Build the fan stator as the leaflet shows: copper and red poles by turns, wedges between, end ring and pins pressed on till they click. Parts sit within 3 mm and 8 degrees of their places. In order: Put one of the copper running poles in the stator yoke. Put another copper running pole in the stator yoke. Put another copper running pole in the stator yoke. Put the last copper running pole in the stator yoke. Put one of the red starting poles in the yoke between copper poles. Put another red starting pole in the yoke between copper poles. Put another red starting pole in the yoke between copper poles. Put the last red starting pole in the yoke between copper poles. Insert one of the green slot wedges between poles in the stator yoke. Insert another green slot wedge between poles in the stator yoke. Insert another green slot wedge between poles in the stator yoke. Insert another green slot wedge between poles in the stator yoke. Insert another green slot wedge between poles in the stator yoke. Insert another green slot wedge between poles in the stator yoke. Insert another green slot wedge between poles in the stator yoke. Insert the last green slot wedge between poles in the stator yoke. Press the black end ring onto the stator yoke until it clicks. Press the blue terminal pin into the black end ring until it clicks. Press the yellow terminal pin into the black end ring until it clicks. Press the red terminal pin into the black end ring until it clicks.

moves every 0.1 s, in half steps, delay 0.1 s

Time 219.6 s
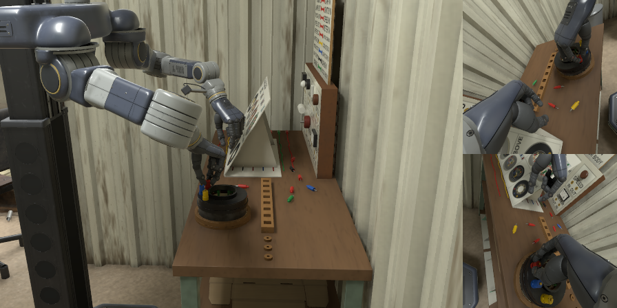C520 R483624545501600498575501566008t515533624i524556625m506557625r490543556l478542550e474555452 L496613592500600500433500574010t515471625i515435626m506457574r490460566l479461560e432562674

Rt500495500i500508500m500507500r500499502l500499501
Ri500508500r500496503l501498505
Rt500498500i500505500r500498506l500498504
Rr500499504l501499506
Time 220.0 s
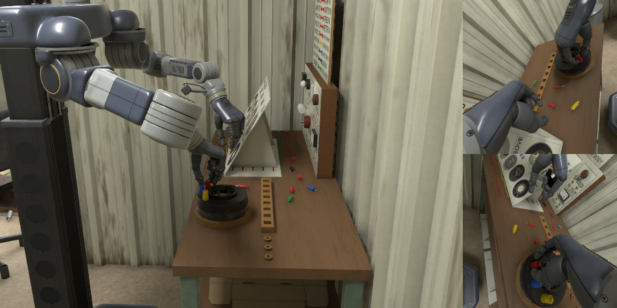C520 R483624545501600498575501566021t515529624i524565625m506565625r490540559l478540554e473555452 L496613592500600500433500574010t515471625i515435626m506457574r490460566l479461560e432562674

Rr500500503
Rr500500502l501499504
Rr500500502l500500502
R498492498r500500502
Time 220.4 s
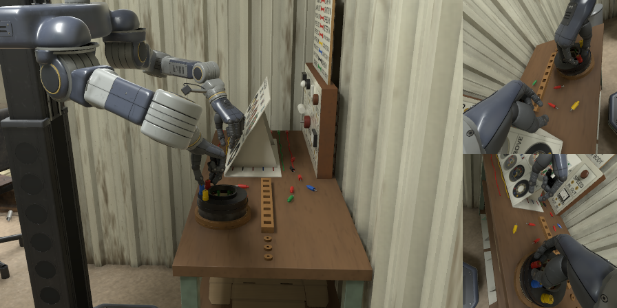C520 R483624545501600498575501566021t515529624i524565625m506565625r490540563l479539559e473555452 L496613592500600500433500574010t515471625i515435626m506457574r490460566l479461560e432562674

R498478498r500500502l500500501e504480502
R501458486500502500500r500500502e497460488
R506438466r500500502e478440465
R512442435500504500500e448432435
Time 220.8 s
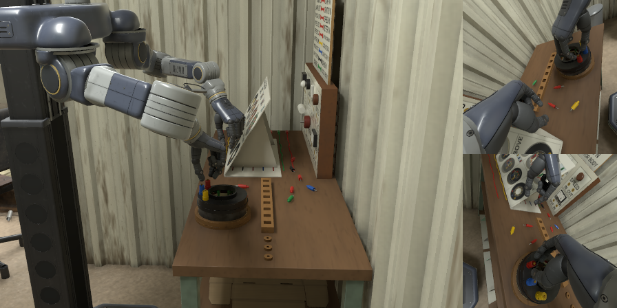C520 R484618543500600498576501565021t515529624i524565625m506565625r490540565l478539560e473551451 L497613592500600500433500574010t515471625i515435626m506457574r490460566l479461560e432562674

R517466407500506500500e415438415
R519488389502508500500e393440418
R521496383502508500500
R523498384500508500500
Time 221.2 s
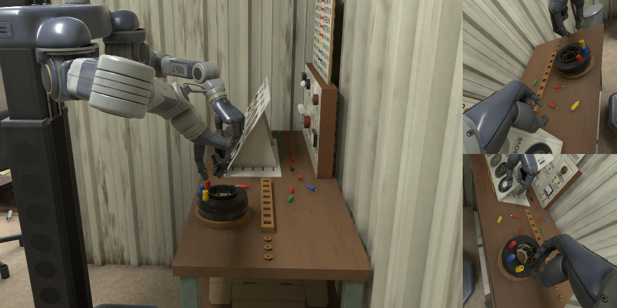C520 R488611523501600498579500562021t515529624i524565625m506565625r490540566l479539560e457537435 L496613592500600500433500574010t515471625i515435626m506457574r490460566l479461560e432562674

R523500384500508502500e394448464
R523500384502508500500e398466476
R523500384502508500500e407482481
R522506389500506500500e421502485
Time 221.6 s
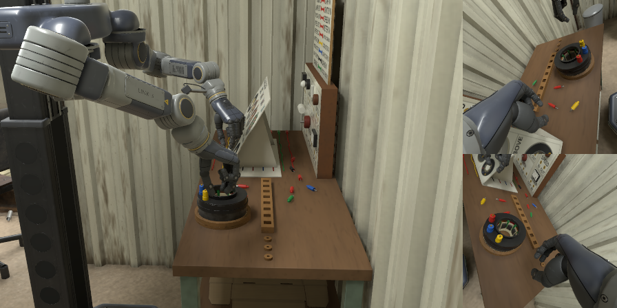C520 R493611497500600499583500556021t515529624i524565625m506565625r490540566l479539560e432526426 L496613592500600500433500574010t515471625i515435626m506457574r490460566l479461560e432562674

R520518395500506500500
R515528417500504500500
R507530451500502500500
R501522478
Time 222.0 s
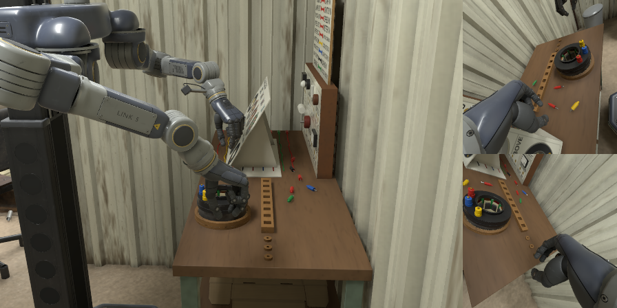C520 R497616476500600500585500553021t515529624i524565625m506565625r490540566l479539560e418531423 L496613592500600500433500574010t515471625i515435626m506457574r490460566l479461560e432562674

hold
R498500500
hold
hold
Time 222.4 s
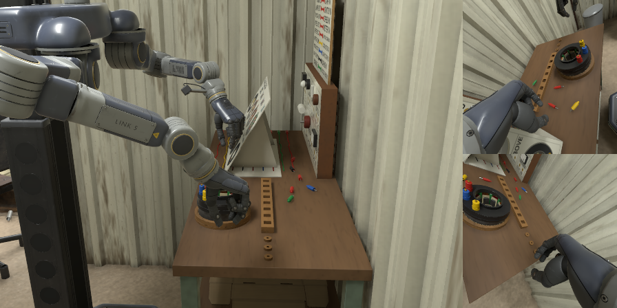C520 R497618475500600500585500553021t515529624i524565625m506565625r490540566l479539560e417532423 L496613592500600500433500574010t515471625i515435626m506457574r490460566l479461560e432562674

hold
hold
hold
hold
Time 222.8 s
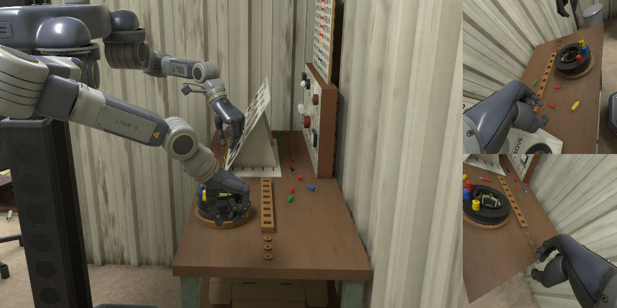C520 R497618475500600500585500553021t515529624i524565625m506565625r490540566l479539560e417532423 L496613592500600500433500574010t515471625i515435626m506457574r490460566l479461560e432562674

hold
hold
hold
hold
